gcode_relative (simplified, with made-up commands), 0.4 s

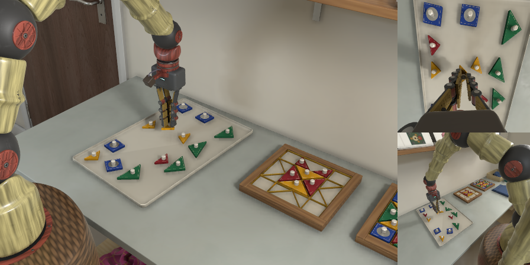R 603 254 68, 0 -1 -100, 28 -96 1, 10. Base. Camera -62 -757 832, 51 66 -56, 80 -61 1

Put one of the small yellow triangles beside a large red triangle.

G91 G1 X38.1 Y-92.5 Z17.7 A0.2 B-0.1 C11.3 S7.4
